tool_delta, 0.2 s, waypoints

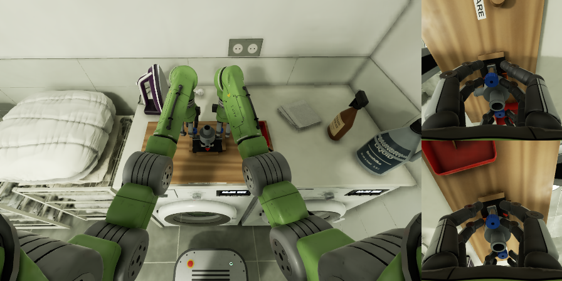R 58 611 491, 0 100 0, -19 0 -98, 29, tips 18 -23 146, 18 22 146, -18 23 147, -18 -23 147. L -87 610 492, 0 100 0, 19 0 98, 29, tips 18 22 146, 18 -22 146, -18 -23 146, -18 23 146. Base. Head 0 54. Camera 741, 0 82 58, 100 0 0

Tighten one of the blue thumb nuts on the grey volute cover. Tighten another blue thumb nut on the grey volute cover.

R498492500500500441501t500500500i500500500m500500500r500500500 L498491500500500441501t500500500i500500500m500500500r500500500 B500500500
